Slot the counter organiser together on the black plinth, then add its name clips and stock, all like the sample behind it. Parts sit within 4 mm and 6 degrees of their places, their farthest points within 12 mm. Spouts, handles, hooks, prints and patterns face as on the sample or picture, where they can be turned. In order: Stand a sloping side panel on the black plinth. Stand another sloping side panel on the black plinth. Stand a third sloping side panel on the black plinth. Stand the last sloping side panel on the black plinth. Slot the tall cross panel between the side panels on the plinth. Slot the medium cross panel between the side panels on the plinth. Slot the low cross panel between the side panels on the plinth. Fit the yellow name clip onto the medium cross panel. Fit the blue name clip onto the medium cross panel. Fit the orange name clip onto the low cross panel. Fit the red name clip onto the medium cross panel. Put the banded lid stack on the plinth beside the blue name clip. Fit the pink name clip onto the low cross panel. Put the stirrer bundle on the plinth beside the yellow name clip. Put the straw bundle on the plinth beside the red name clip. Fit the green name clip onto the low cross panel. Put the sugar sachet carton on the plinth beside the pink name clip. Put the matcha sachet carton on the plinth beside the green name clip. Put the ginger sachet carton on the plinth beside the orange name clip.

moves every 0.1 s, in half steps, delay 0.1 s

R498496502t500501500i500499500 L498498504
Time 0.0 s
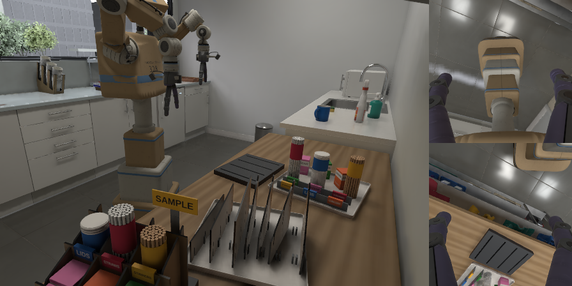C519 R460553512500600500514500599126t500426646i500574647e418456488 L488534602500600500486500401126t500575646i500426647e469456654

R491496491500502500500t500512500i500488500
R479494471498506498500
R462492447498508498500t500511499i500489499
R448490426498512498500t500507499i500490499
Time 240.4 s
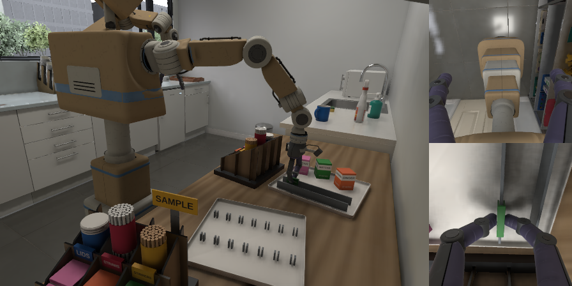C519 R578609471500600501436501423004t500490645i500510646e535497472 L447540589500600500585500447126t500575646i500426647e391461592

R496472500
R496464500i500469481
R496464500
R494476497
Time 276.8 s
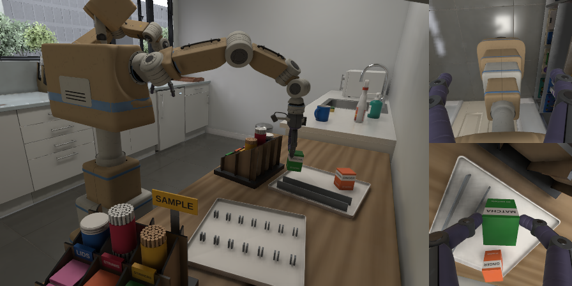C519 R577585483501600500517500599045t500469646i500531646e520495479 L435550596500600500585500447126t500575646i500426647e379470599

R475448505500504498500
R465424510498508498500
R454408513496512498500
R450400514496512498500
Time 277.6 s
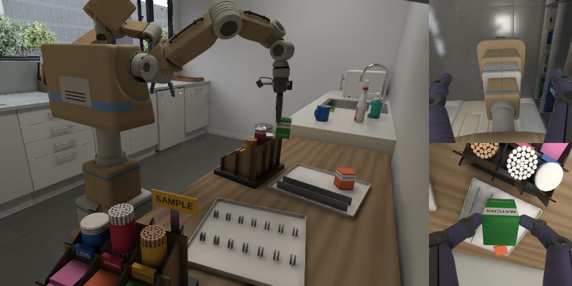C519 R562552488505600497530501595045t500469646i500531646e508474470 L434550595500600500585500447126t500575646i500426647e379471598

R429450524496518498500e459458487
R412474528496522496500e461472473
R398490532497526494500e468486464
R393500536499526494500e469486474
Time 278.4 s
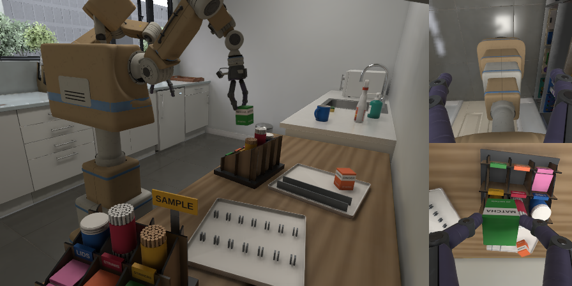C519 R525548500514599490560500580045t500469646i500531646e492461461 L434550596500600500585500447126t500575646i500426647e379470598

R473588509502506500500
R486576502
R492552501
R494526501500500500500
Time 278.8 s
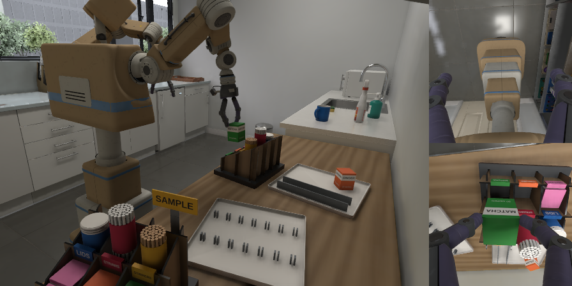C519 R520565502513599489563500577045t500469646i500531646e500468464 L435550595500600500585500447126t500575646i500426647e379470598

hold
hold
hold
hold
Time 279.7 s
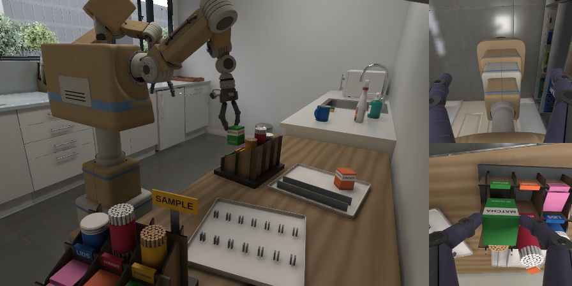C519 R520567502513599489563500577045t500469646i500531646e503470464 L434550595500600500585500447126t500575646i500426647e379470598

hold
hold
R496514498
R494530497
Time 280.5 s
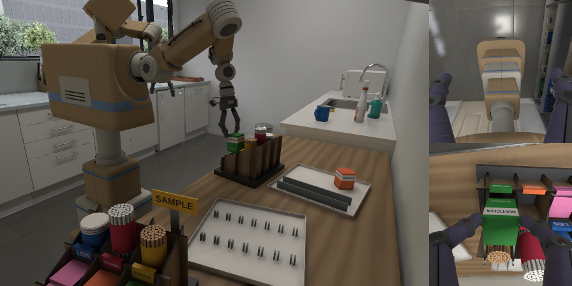C519 R521576502514598488563501577045t500469646i500531646e507475467 L434550595500600500585500447126t500575646i500426647e379470598

R498534498
R498538498
R498538498
R498540500
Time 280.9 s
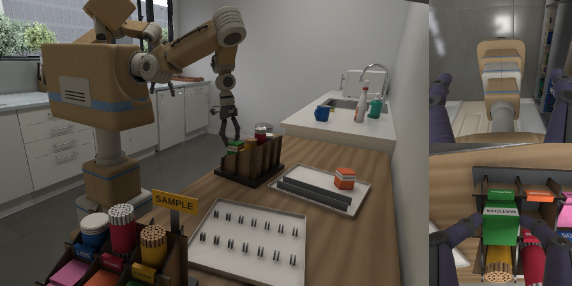C519 R521584501514598488563501577045t500469646i500531646e512481469 L434550595500600500585500447126t500575646i500426647e379470598

R496530500
R496518500
R496508500
R496500500
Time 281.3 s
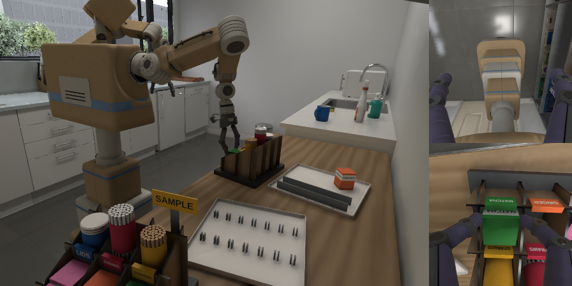C519 R521592501514598488563500577045t500469646i500531646e515486471 L434550595500600500585500447126t500575646i500426647e379470598

hold
hold
Rt500507499i500489498
Rt500502500i500496500
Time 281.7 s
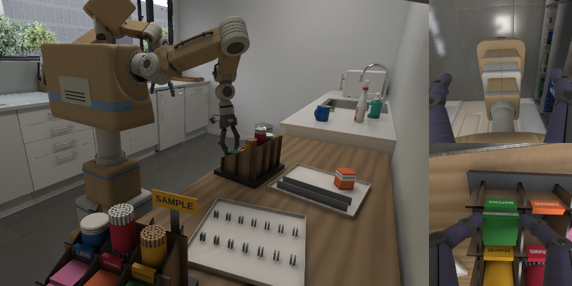C519 R521592501514598488563500577045t500469646i500531646e515486471 L434550595500600500585500447126t500575646i500426647e379470598

Rt500499500i500501500
Rt500497500i500503500
Rt500497500i500504500
hold
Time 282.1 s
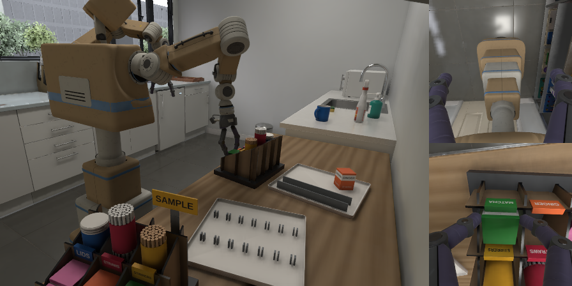C519 R521592501514598488563500577050t500466646i500532647e515486471 L434550595500600500585500447126t500575646i500426647e379470598

hold
Ri500503500
Rt500499500i500501500
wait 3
R494494503t500512500i500488500
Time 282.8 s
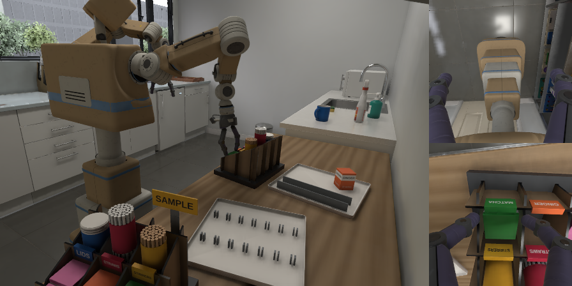C519 R521592501514598488563500577054t500464646i500535647e515486471 L434550595500600500585500447126t500575646i500426647e379470598

R487492509
R485490510t500512500i500488500
R487490509t500504499i500495499
Rt500502500i500497500
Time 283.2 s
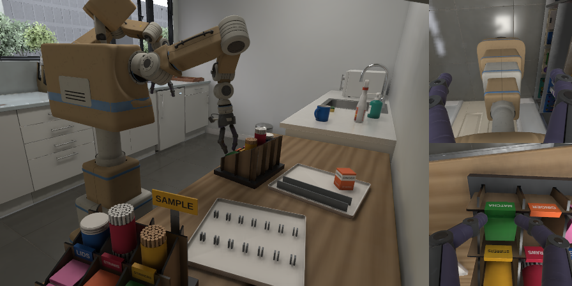C519 R519592503514598488563500577033t500476646i500525647e515485473 L434550595500600500585500447126t500575646i500426647e379470598

R494496499t500504499i500495499
Rt500500501i500500501
R498498500t500499500i500499500
R498502498t500499500i500501500
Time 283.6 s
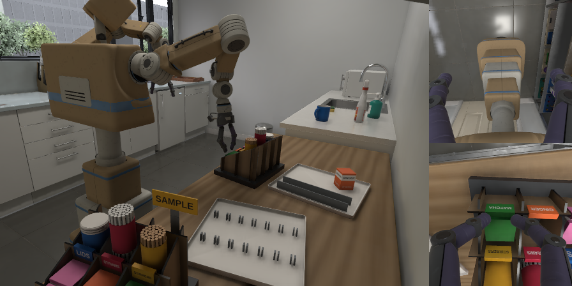C519 R518591503514598488563500577025t500479646i500521646e515485474 L434550595500600500585500447126t500575646i500426647e379470598

R500506496
R502504496
R503500494
R503496494
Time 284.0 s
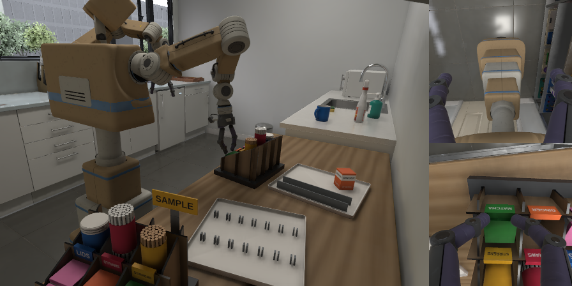C519 R519592503514598488563500577027t500478646i500522646e515486473 L434550595500600500585500447126t500575646i500426647e379470598

R503496494
hold
R500496498
R498486500
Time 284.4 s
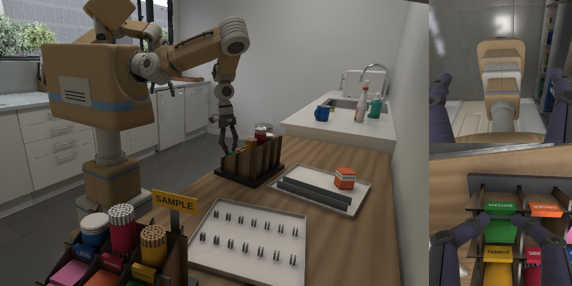C519 R520592502514598488563500578027t500478646i500522646e515486472 L434550595500600500585500447126t500575646i500426647e379470598

R496474502
R494464499
R496460500
R496474500
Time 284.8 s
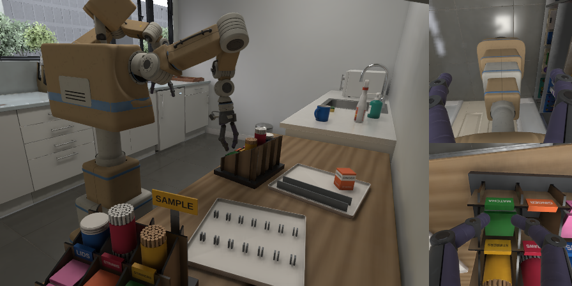C519 R520588502514598488563500577027t500478646i500522646e513483471 L434550595500600500585500447126t500575646i500426647e379470598

hold
hold
R498480500
R496460500
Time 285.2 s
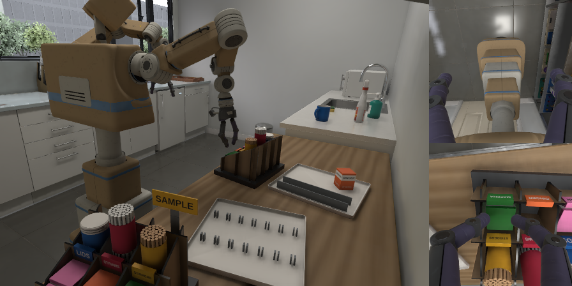C519 R520585502514598488563500577027t500478646i500522646e512481470 L434550595500600500585500447126t500575646i500426647e379470598

R496442498
R496428498
R496422500
R498424500
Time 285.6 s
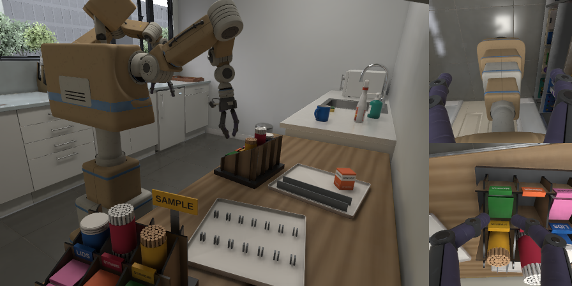C519 R520574502514598488563500578027t500478646i500522646e507474466 L434550595500600500585500447126t500575646i500426647e379470598

R498438500
R498458500
R498478500
hold
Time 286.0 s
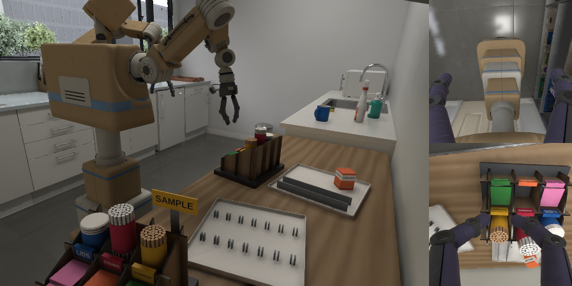C519 R520561502514598488563500577027t500478646i500522646e500467463 L434550595500600500585500447126t500575646i500426647e379470598

hold
hold
R496496500 B502497500
B508489500
B516477500
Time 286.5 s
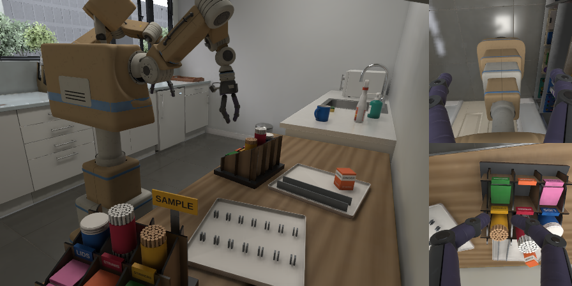C519 R520560502514598488563500577027t500478646i500522646e500467463 L435550595500600500585500447126t500575646i500426647e379470598

B524467500
B530460501
B534454501
B534452500
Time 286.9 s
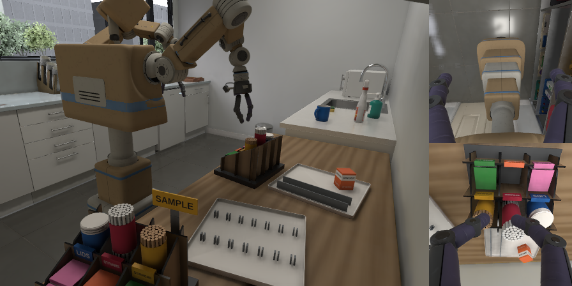C519 R537560504514598488563500578027t500478646i500522646e516467465 L451550597500600500585500447126t500575646i500426647e396471599

B531456500
B528462500
B522471500
B513483500
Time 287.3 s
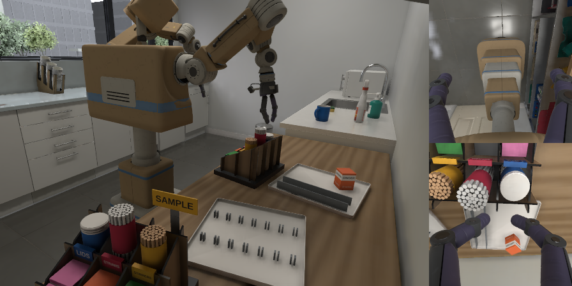C519 R561560505514598488563500577027t500478646i500522646e540467466 L476550598500600500585500447126t500575646i500426647e419470601

hold
hold
hold
hold
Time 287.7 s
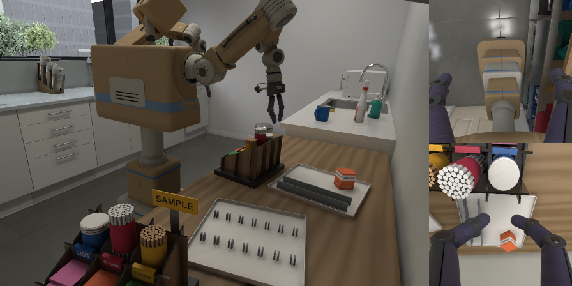C519 R565560506514598488563500578027t500478646i500522646e545466467 L480550599500600500585500447126t500575646i500426647e424470603

hold
hold
hold
hold
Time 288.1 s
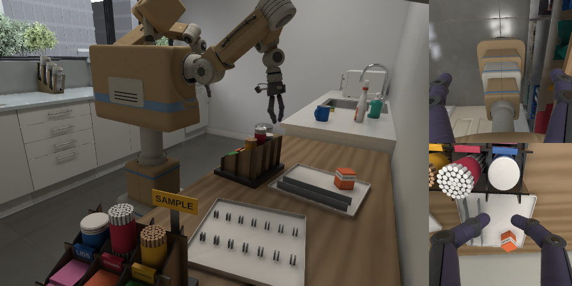C519 R566560506514598488563501577027t500478646i500522646e546467467 L481550599500600500585500447126t500575646i500426647e425470602

R516502488500494502500t500491500i500509500
R539510472502486504500t500482500i500517500
R559522459501478506500t500484500
R572530450501474506500i500511500 L498498498
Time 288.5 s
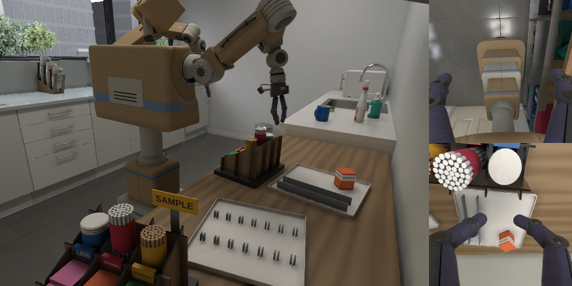C519 R570561503512599489559501581041t500470646i500528646e546470464 L480550599500600500585500447126t500575646i500426647e425470602

R579534447501472506500
R583536445501470506500
R581536445501470506500
R581538445501470506500e526528515
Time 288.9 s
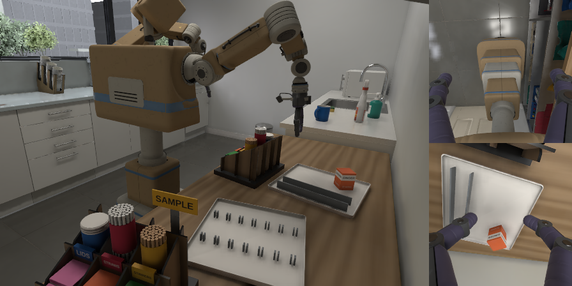C519 R588569492508599493541503591061t500461646i500539646e550478459 L480550599500600500585500447126t500575646i500426647e425470602

R581538445504470504500e531530524
R583536443504470504500e537538532
R579536445504472502500e541546543
R574534450504472502500
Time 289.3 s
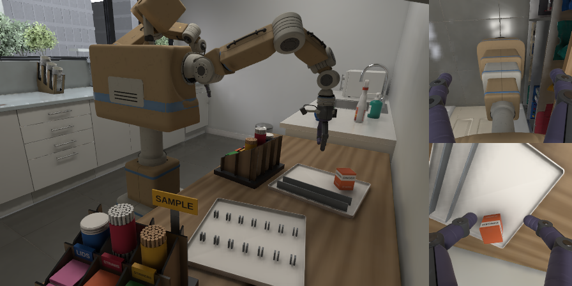C519 R606578480503600497519502598061t500461646i500539646e556485464 L480550599500600500585500447126t500575646i500426647e425470602

R561526459504476502500
R544516471502484500500
R522508482500490498500
hold
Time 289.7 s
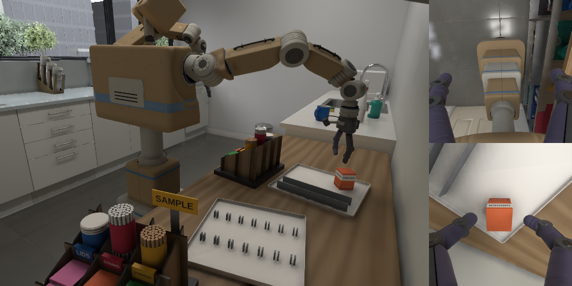C519 R620585471500600500502500600061t500461646i500539646e564494474 L481550599500600500585500447126t500575646i500426647e424470602

hold
hold
hold
hold
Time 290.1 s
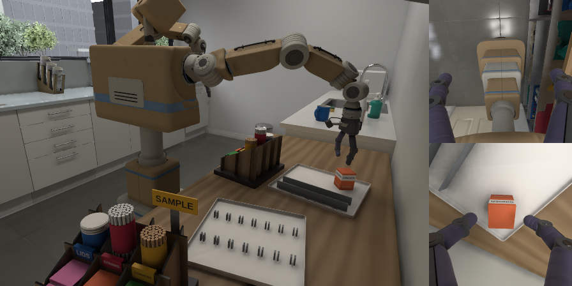C519 R621586471500600500501500600061t500461646i500539646e564495474 L480550599500600500585500447126t500575646i500426647e424470602

hold
R492496499
hold
hold
hold
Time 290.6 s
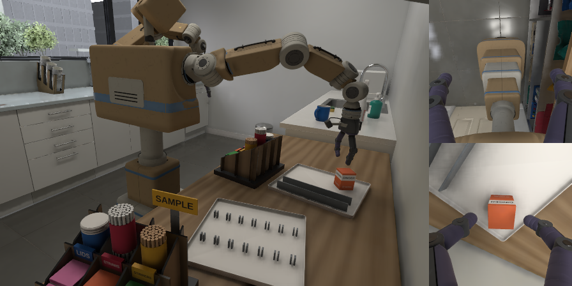C519 R621586471501600500501500600061t500461646i500539646e564495474 L480550599500600500585500447126t500575646i500426647e424470602

R498512502
R500528504502500500500
R498538502
R498538500
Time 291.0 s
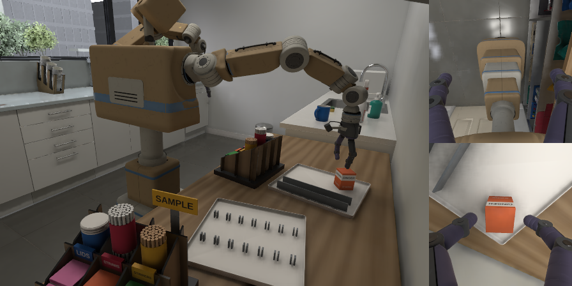C519 R621590471500600500501500600061t500461646i500539646e565498475 L480550599500600500585500447126t500575646i500426647e424471602

R496532500
R494526499
R494512499
R494500499
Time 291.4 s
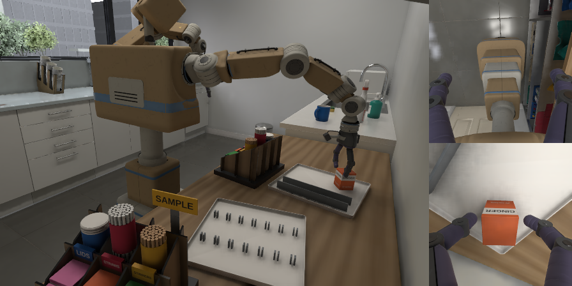C519 R621598471500600500501500600061t500461646i500539646e566503476 L480550599500600500585500447126t500575646i500426647e424470602

hold
Rt500505500i500495500
hold
Rt500505500i500495500
Rt500505500i500495500
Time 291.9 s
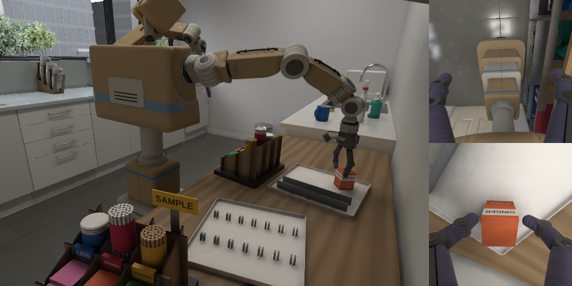C519 R622598471500600501501499600055t500464646i500536646e566503475 L480550599500600500585500447126t500575646i500426647e424470602

Rt500505500i500495500
Rt500505500i500495500
Rt500501500i500498500
Rt500504499i500493499
Rt500508498i500488497
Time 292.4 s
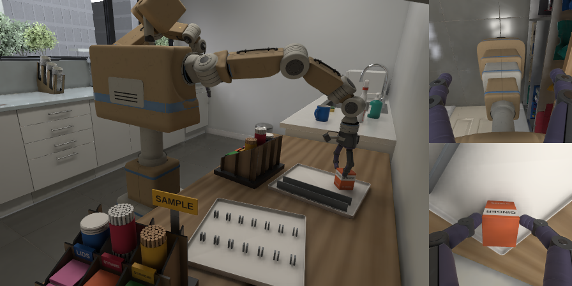C519 R622598471500600501501499600048t500468646i500533647e566503475 L480550599500600500585500447126t500575646i500426647e424470602

Rt500509498i500486497
R494494499t500510498i500486497
R494484499
R494472497
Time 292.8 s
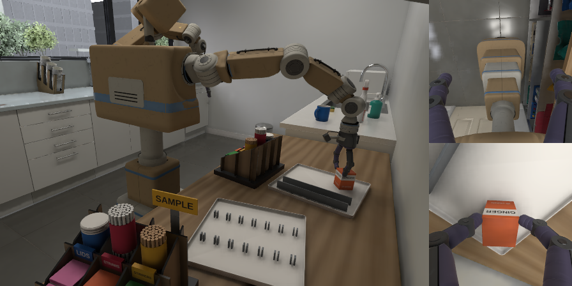C519 R621598471500600501501499600046t500469646i500531646e566503475 L480550599500600500585500447126t500575646i500426647e424470602

R494456497
R494446499
R494444501
R494454501
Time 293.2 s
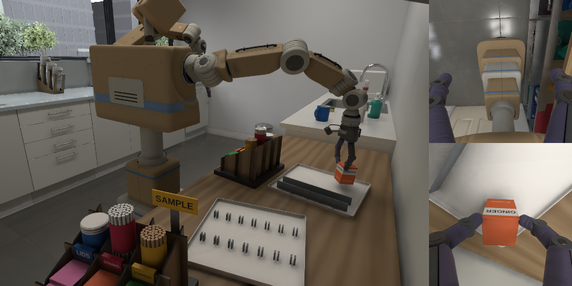C519 R622590471500600501501499600045t500469646i500531646e565498475 L480550599500600500585500447126t500575646i500426647e424470602

R496472500
hold
R494494497
hold
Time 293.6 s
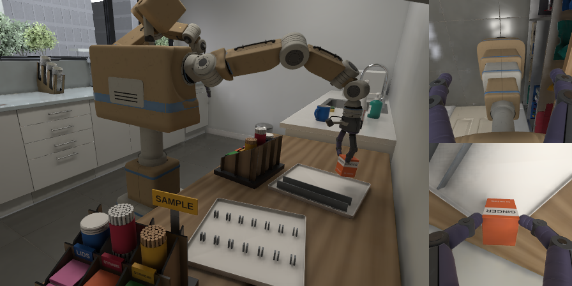C519 R622585471500600501501499600045t500469646i500531646e564495475 L480550599500600500585500447126t500575646i500426647e425471602

hold
hold
B494506500
B482515500
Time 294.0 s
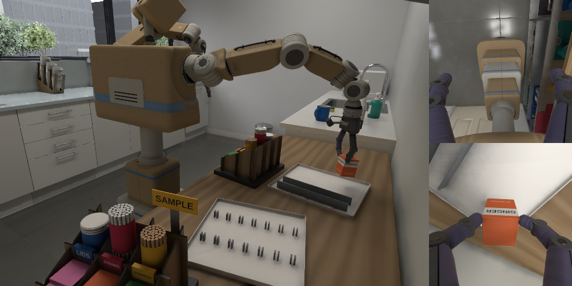C519 R621585471500600501501499600045t500469646i500531646e564495475 L480550599500600500585500447126t500575646i500426647e424470602

B471524500
B464531500
B461535500
B461534500
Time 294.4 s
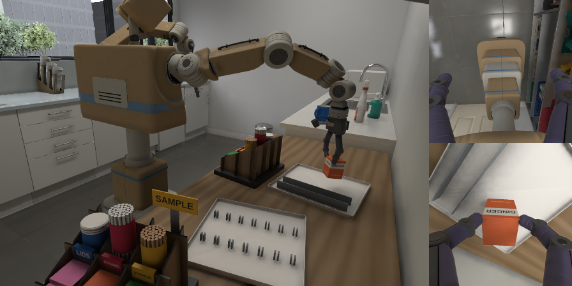C519 R604584466500600501501499600045t500469646i500531646e549494470 L463549593500600500585500447126t500575646i500426647e409470598

B464530500
B475522500
B486513500
R502500502
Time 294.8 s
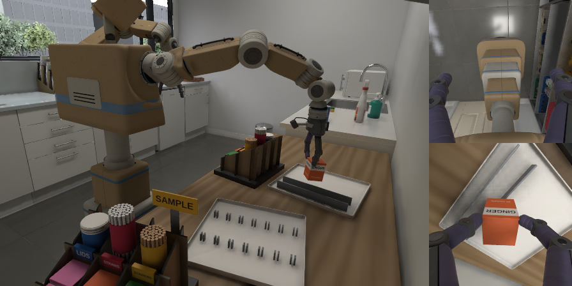C519 R587584460500600501501499600045t500469646i500531646e531496465 L446550588500600500585500447126t500575646i500426647e392471591

hold
hold
hold
hold
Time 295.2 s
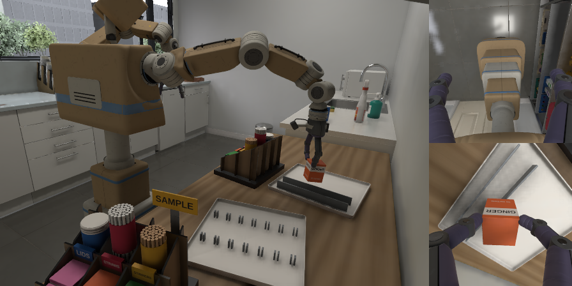C519 R588585461500600500501500600045t500469646i500531646e530496465 L447550588499600500585500447126t500575646i500426647e390471591

hold
hold
hold
R485478510500504498500
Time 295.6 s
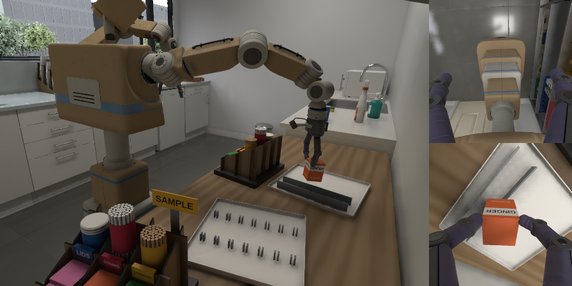C519 R587585461500600501501499600045t500469646i500531646e530495464 L446550588500600500585500447126t500575646i500426647e390470591

R469456523498508498500
R453436539498512498500
R442424550498518498500
R437418553496520498500
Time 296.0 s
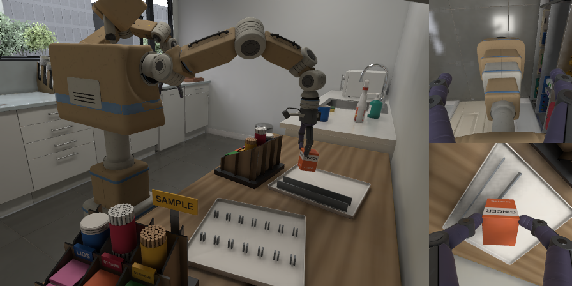C519 R581575467502600500508500600045t500469646i500531646e526488460 L446550588500600500585500447126t500575646i500426647e390470591

R437418553496520498500
R439420553498518498500
R439420553498518496500e465444508
R437422555498520496500e461438520
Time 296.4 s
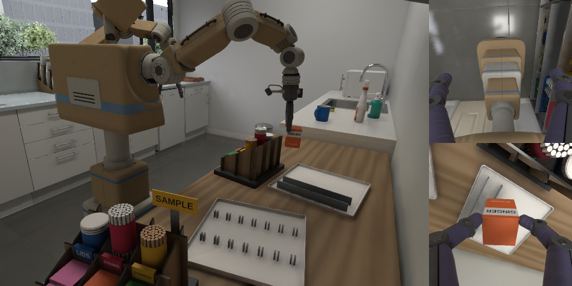C519 R568558479506600497522502597045t500469646i500531646e518476456 L446550588500600500585500447126t500575646i500426647e390471591

R433424559498520498500
R430444562498522498500
R425466570498524496500
R423486574498526496500
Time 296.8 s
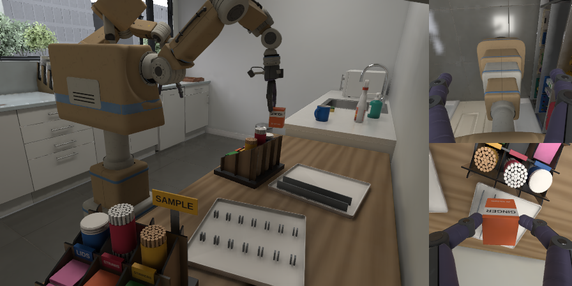C519 R554544492509599493538502592045t500469646i500531646e509464458 L446550588500600500585500447126t500575646i500426647e390471591

R419496577500526496500
R416504579500526496500
R419510573500524496500
R437526555500518496500
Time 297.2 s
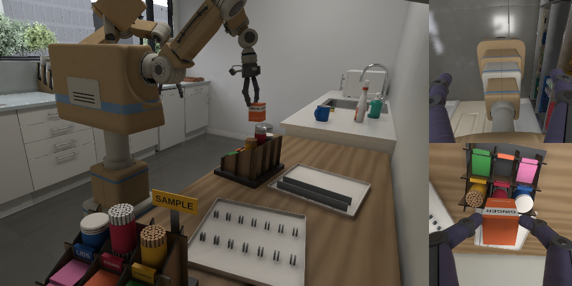C519 R538544508513599490555501583045t500469646i500531646e508461465 L446550588500600500585500447126t500575646i500426647e390471591

R457546537502512498500
R476572519502508500500
R489588507
R494578501
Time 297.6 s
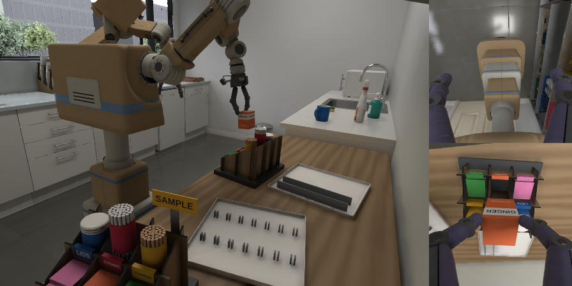C519 R531557515515598488562500578045t500469646i500531646e512462474 L446550588500600500585500447126t500575646i500426647e390471591

R494554499
R494526499
hold
hold
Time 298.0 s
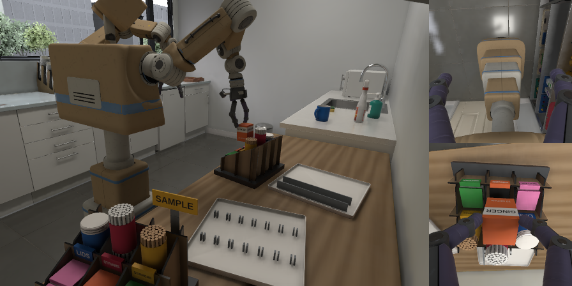C519 R531567515514598489562500578045t500469646i500531646e518468478 L446550588500600500585500447126t500575646i500426647e390470591

hold
hold
R496498500
R496506500
R494522499498500498500
